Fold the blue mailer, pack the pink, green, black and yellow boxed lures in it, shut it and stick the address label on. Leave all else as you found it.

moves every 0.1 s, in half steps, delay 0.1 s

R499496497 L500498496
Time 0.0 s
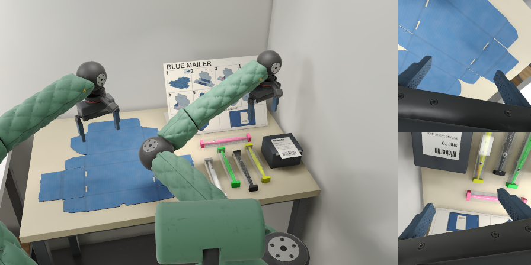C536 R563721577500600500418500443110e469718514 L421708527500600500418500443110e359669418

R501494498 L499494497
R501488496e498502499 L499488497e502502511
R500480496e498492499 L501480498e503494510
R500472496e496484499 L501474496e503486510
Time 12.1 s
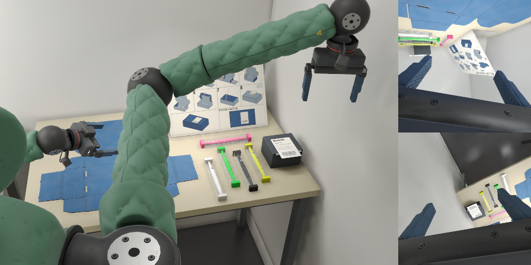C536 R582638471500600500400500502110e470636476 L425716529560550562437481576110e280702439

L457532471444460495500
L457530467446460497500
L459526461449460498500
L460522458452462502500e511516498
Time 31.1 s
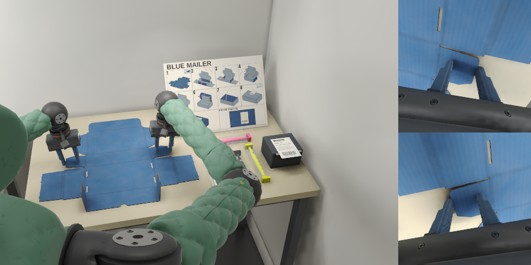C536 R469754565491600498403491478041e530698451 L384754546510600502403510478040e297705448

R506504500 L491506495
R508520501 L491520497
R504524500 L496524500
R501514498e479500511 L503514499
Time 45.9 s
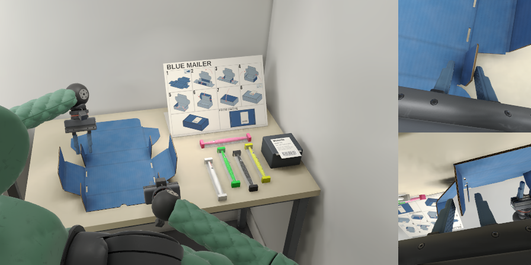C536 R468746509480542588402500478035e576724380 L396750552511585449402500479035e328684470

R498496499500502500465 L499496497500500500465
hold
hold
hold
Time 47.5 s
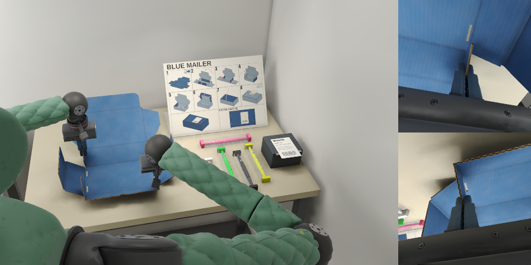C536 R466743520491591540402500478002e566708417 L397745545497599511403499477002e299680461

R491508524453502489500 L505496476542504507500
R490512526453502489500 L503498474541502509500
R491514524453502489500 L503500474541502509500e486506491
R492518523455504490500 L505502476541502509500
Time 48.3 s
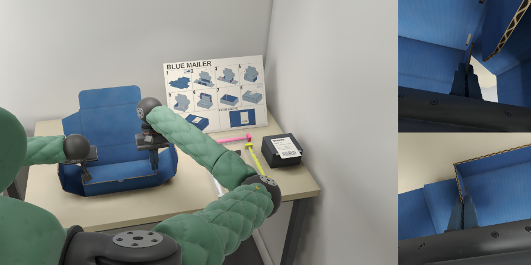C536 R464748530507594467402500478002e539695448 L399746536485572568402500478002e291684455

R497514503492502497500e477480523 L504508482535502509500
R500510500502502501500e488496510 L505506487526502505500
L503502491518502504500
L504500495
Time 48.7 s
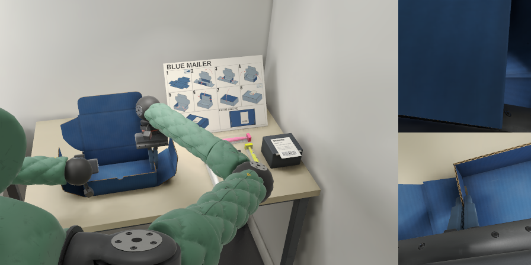C536 R463748530508592461402500479002e537692451 L399748533482556581402500478002e292688454

hold
L503502499
hold
R499508497506500500540
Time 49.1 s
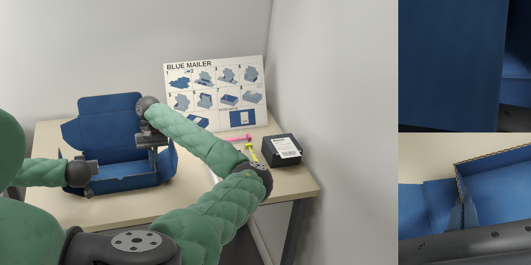C536 R463748530508592461402500479002e537692451 L399748533482556581402500478002e292688454

R499508497506500500540
R499508497506500502540
R499500497504500501526
hold
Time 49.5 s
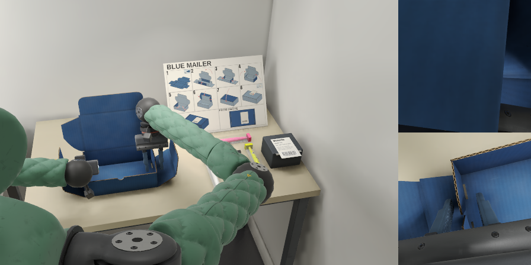C536 R463750530508592463402500479045e537692451 L400748533483556581402500479002e291688454

hold
R499490497502500501500
R500458496505502510500e514462509
R501422492508504520500e542426507
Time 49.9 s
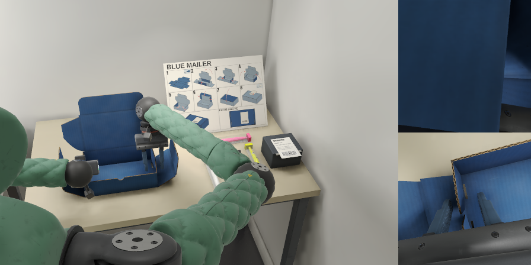C536 R463746530505593464402497479045e540689451 L400748533483556581402500479002e292688454

R510402495509506527500e551438493
R518406502511506534500e551472476
R541430521514506543500
R561456537514508550500
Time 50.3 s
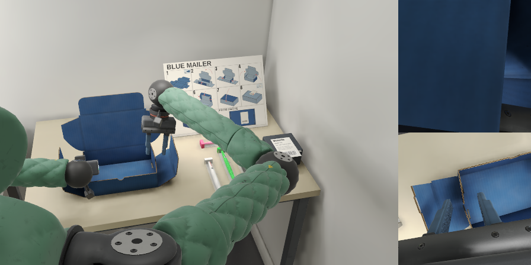C536 R467728532481594473405475481045e554680445 L400748533483555582402500479002e292688454

R573470546514508554500
R571480545515508552500e527546457
R565504539510508553500
R558532534503506555500
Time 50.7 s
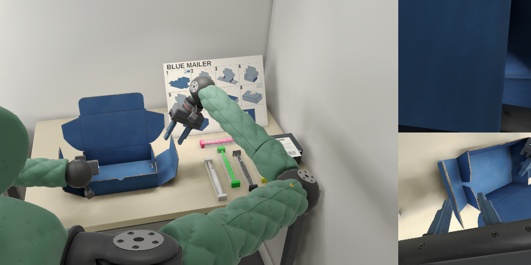C536 R483725541444581483421442483045e563688434 L400748533483556581402500479002e291688454

R548556526495502554500
R532570518491500548500
R490564503494500528500
R455552490498502510500
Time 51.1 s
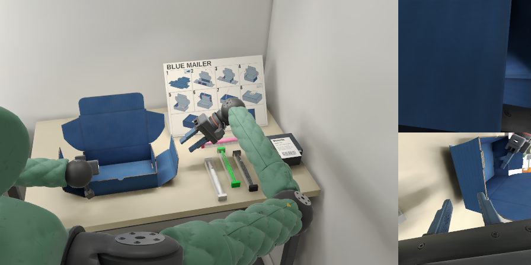C536 R489739546420558481444418487045e558701431 L400748533483556581402500479002e291688454

R442538483
R449532483
R452522487e470512517
R457512490
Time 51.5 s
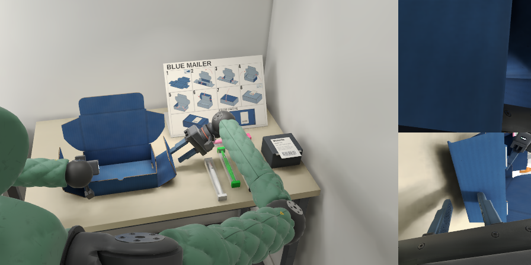C536 R478746543420557482445418487045e555706430 L400748533483556581402500479002e292688454

R459492489501500496500
R460478487501500492500
R464472489504500484500
R463472491506500477500
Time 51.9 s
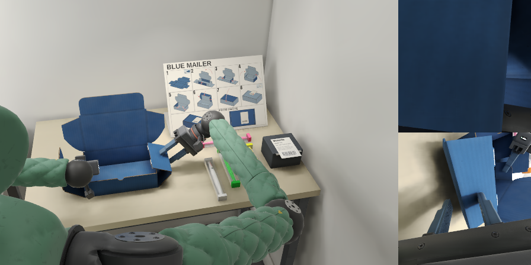C536 R470743541423562483440421486045e555705431 L400748533483556581402500479002e292688454

R461476490506498472500
R461482490507498470500
R459488489507500469500
R462494488510502467500
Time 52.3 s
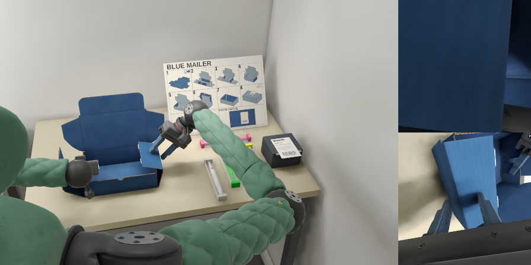C536 R462740539439578486424437482045e555699435 L400748533483556581402500479002e292688454

R471504492516504468500
R485516494524508470500e500482511
R493522495529512472500
R497522497531512473500
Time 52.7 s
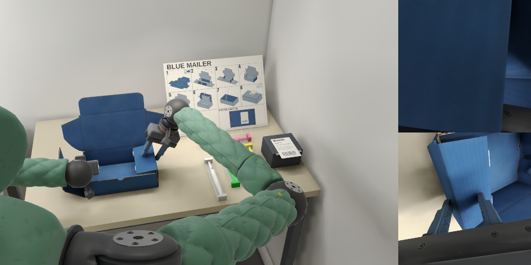C536 R458743538458591503411459479045e558695435 L400748533483556581402500479002e292688454

R497522497535510474500
R496522499536508477500
R499522497536506477500
R499522497535506479500
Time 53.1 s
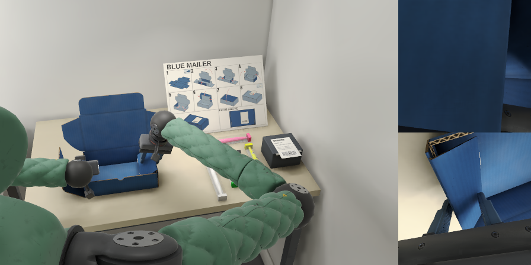C536 R458748538475592529404482477045e561695432 L400748533483556581402500479002e292688454

R497524497533504480500
R498520499529502485500
R498512499521500489500
R499508497514500492500
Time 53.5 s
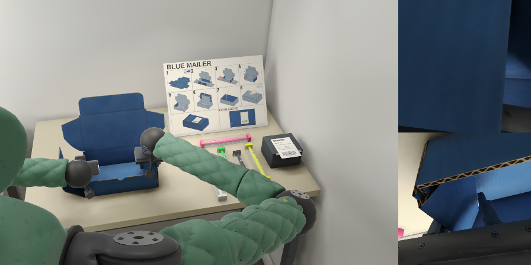C536 R458753538486586549403498477045e561698429 L400748533483556581402500479002e292688454

R499502497508500496500
hold
hold
R510496502502500488470
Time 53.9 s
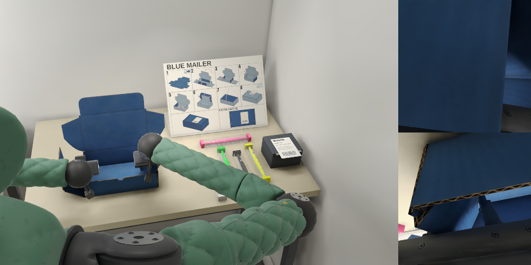C536 R458753538487585552403500477045e562699429 L400748533483556581402500479002e292688454

R522494504506500479500e489488519
R528492506507502475500e491484520
R528490504506502477500
R516494502504500484500
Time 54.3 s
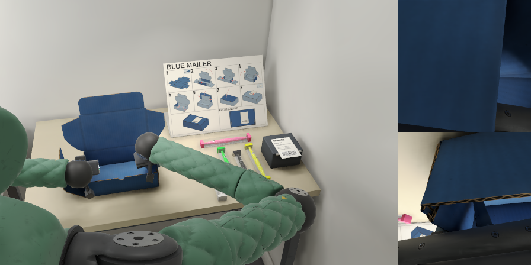C536 R462753539500584554404515477019e561696431 L401748533484556581402501480002e291688454

R506498500503500491493
R504508500
R503520499
R503526499
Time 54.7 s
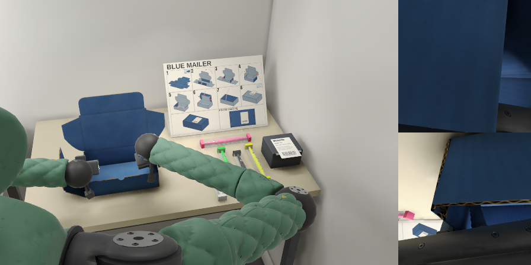C536 R463754539501584555404517477017e561696431 L401748533483556581402500480002e292688454

R501532498502502494500
R501542498502502494507
R503550499
R503550499
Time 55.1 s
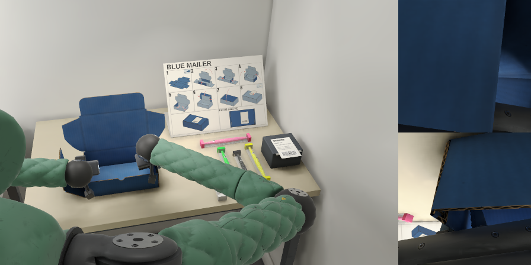C536 R463755539500584554404516476018e561697431 L400748533484556581402500480002e292688454

hold
R500544500504500495504
hold
hold
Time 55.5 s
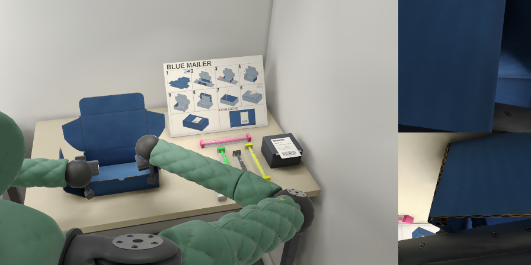C536 R463756539501585553404516477018e560697431 L400748533484556581402500480002e292688454

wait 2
R500524500507500494500 L502498505504498501540
R500512500 L511498506504498501540
R500508500 L511498506504498501540
L504494500504500500535
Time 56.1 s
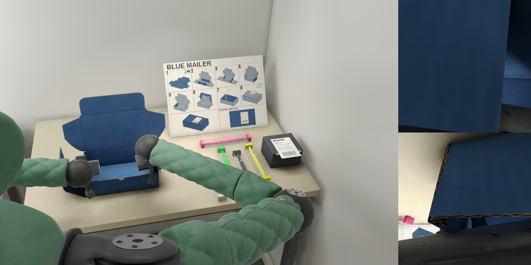C536 R463756539502585553404516477018e560698431 L402748534483556581402500479021e294689455

L499466485495502492500e488488498
L500432470485506484500e468468495
L500412466478508479500e459458491
L496418464475510476500e452460485
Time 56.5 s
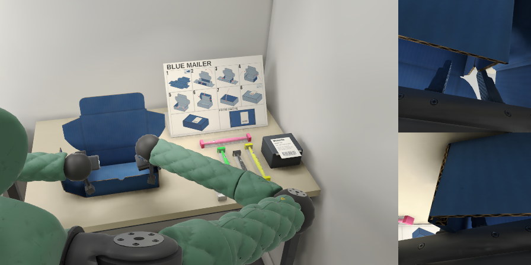C536 R463756539502585553404516477018e560697431 L402739530490563577402507482045e287683453

L484436469469512469500e440466472
L469456474464512465500e428474459
L456472480462512465500e428478452
L451482482462514465500e429480448
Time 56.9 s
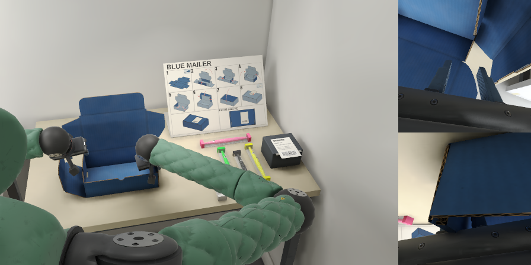C536 R463756539501585553404516477018e561697431 L398727524512579560404525486045e272676445

L451486484461514462500
L451488484461514462500
L450488486463514463500
L452494487467514462500
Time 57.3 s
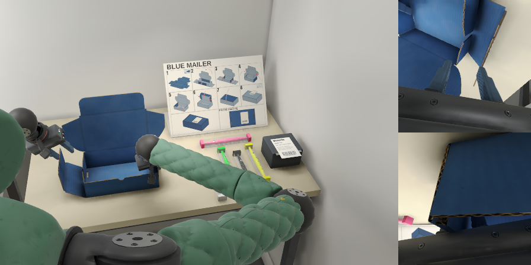C536 R463756539501585553404516477018e561697431 L388724520540586533413546486045e258673433

L449514488475514457500
L450536490486510452500
L453556495499504451500
L461566501506500453500e483562443
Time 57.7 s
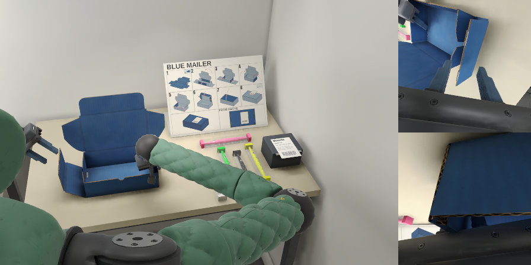C536 R463756539501585553404516477018e561697431 L377729518568571516431570484045e249681418

L496564505507500470500e507550481
L539550510e534542523
L562542510e545538540
L554536509e542532537
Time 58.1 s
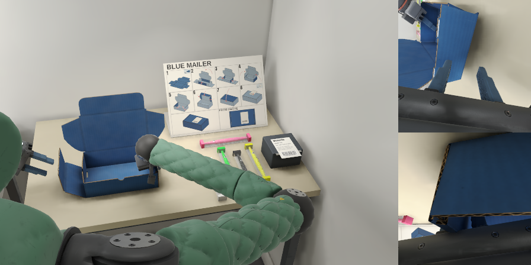C536 R463756539501585552404516477018e561697431 L379741520580557518444582487045e252689418

L546526508e539528533
L542514507e535520532
L542494507
L540478506500500506500
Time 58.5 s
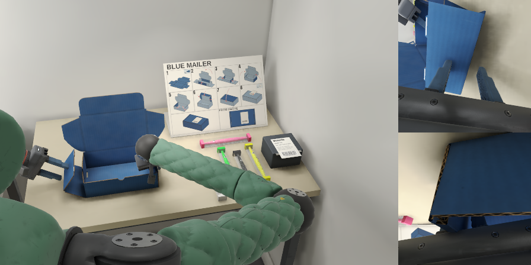C536 R463756539501585552404516476018e561697431 L388746522580557518444582487045e258692423

L538474506496500516500
L536474507494500523500
L538476507494500528500
L540482506493500530500
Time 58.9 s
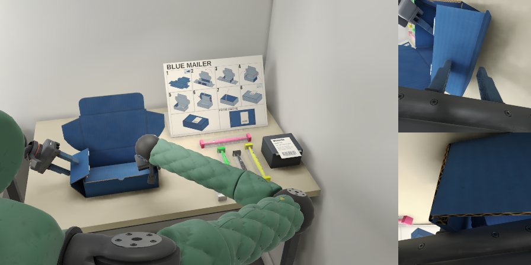C536 R463756539501585552404516477018e561697431 L396741524572567517435574484045e263685433

L542488507493500531500
L540492506494500534500e562462570
L526504503500496536500e556462561
L515516501507490539500
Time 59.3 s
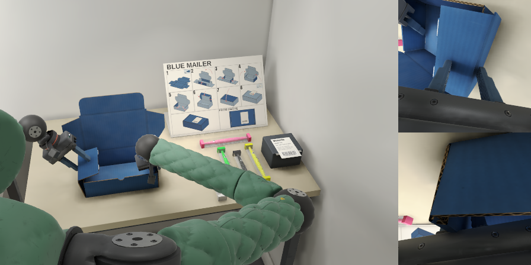C536 R463756539501585553404516477018e561697431 L404740526554583514419556481046e274676446

L505522498513488539500
L503522497518490539500
L501524498520492539500
L503524499522492538500
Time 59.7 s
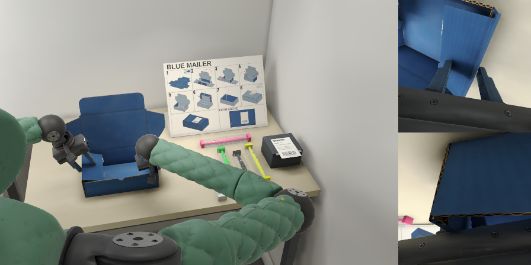C536 R463756539501585553404516477018e561697431 L405745526527593526408533479045e282671454

L501524498523492536500e553496535
L501524498523494536500e554498533
L501520498522496532500e555500531
L499520497520498527500
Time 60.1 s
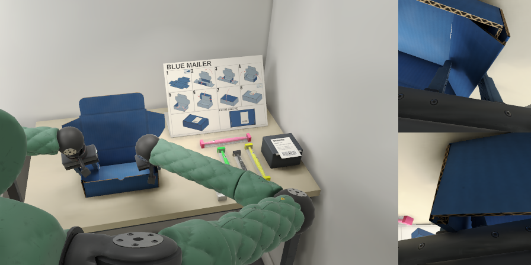C536 R463756539501585552404516477018e561697431 L406750526501590543403511478045e292670460

L499516497514498520500
L499510497510498514500
hold
L499500497501500503500
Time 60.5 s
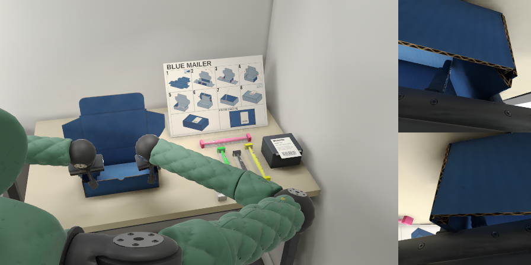C536 R463756539501585552404516477018e561697431 L406753526488585552403501477045e296671462

hold
hold
L487496495496500511469
L475494493494500521500
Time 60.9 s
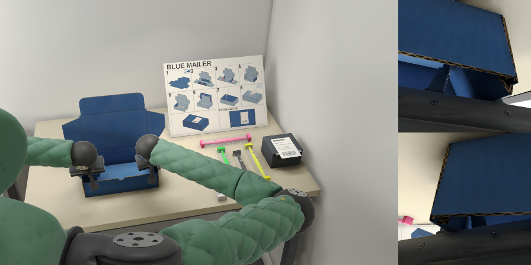C536 R463756539501585552404516476017e561697431 L406753526487585551403499477046e297670463

L470490493495500524500
L470490493495500524500
L477490494496498516500
L486494497499498508500
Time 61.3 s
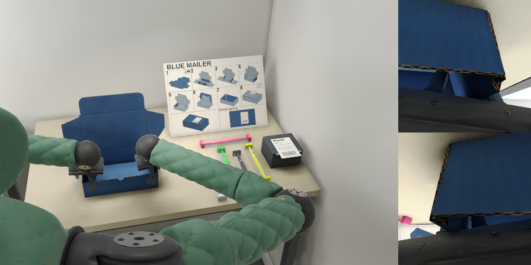C536 R462755539499585553404514476018e561698431 L402753525474584548404483478047e300668465

L490504498e511502504
L490514498e511504504
L494522498
L494528498
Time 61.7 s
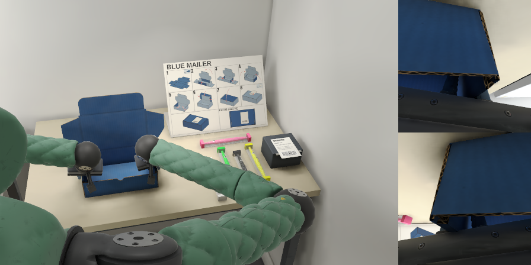C536 R462755539501585553404516476018e560697431 L401754525474584548404483478018e300668465

L494538498500498504495
L494546498
L494546498
L494544500
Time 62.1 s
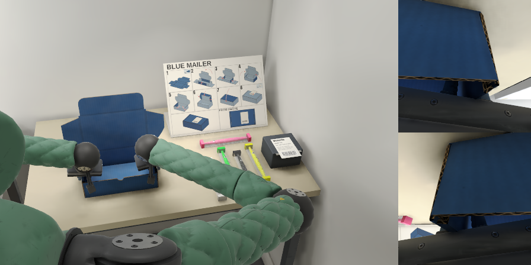C536 R462756539501585552404516476017e560698432 L401755524475585547404484478018e300669464

hold
hold
hold
R505518504507502494527 L496540500505500508526
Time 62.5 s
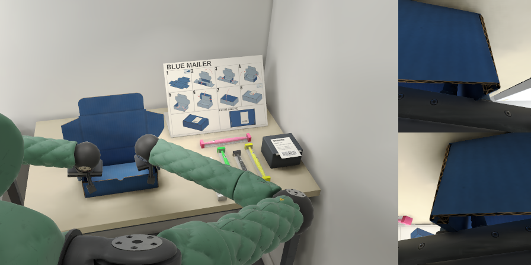C536 R462756539501585552404516476017e560698432 L401755524475585546404484478019e300669465

R505526504e490508503
R506534502 L496540500
R506542502
R501542503 L501538503
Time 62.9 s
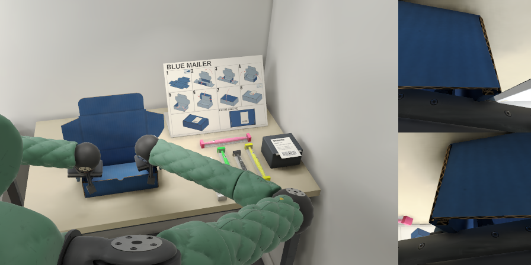C536 R463756539503585553404517477043e559697432 L400756524473585545404482478042e301670465

R499536502 L501534503508502503500
R497516501504500506500 L503512503508502496500
R496490500503500514500 L507486505510500489500e481496493
R494458500502500522500 L509456505512500479500e466486488
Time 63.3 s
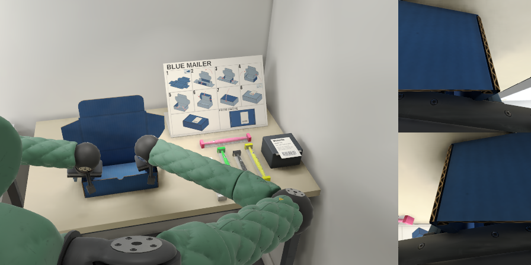C536 R463756539501585552404515477044e560698431 L400756524475585546404484478044e299670464

R492432499500500528500 L508430501512500473500
R489440490501500520500 L503442491509502482500
R494472487 L500474489
L500494496503500499500
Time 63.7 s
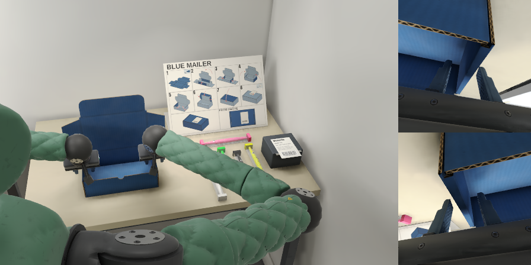C536 R462746539488585552403500478044e565695428 L402746525488585551403499478044e292667461

hold
hold
hold
R498498499 L496502499
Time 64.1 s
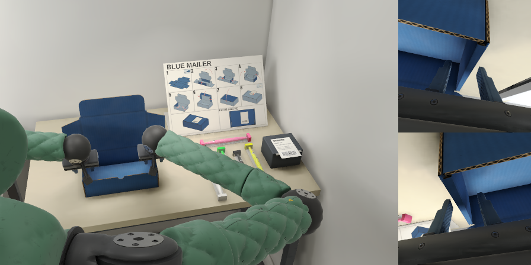C536 R462747539488585552403500478044e564695429 L402746525488585552403500477044e292667461

R498500499 L496502499
hold
hold
R499492497500500500503 L499494497500500500495
